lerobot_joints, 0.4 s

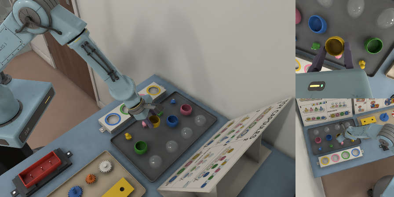R joints -7 45 -6 101 -25 4 -147, 684 16 70, 51 -6 -86, -11 -99 0, 48. Torso joints 513. Base. Camera 755 -503 742, -11 69 -71, 99 15 -1
{"j1.pos": -6.8, "j2.pos": 45.4, "j3.pos": -5.5, "j4.pos": 101.0, "j5.pos": -25.4, "j6.pos": 4.3, "j7.pos": -146.8, "grip.pos": 67, "t1.pos": 512.8, "forward.pos": 0.0, "left.pos": 0.0, "turn_left.pos": 0.0}

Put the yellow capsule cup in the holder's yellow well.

{"j1.pos": -9.6, "j2.pos": 38.8, "j3.pos": -0.2, "j4.pos": 101.0, "j5.pos": -29.5, "j6.pos": 12.9, "j7.pos": -149.2, "grip.pos": 60, "t1.pos": 512.6, "forward.pos": 0.0, "left.pos": -0.1, "turn_left.pos": 0.0}
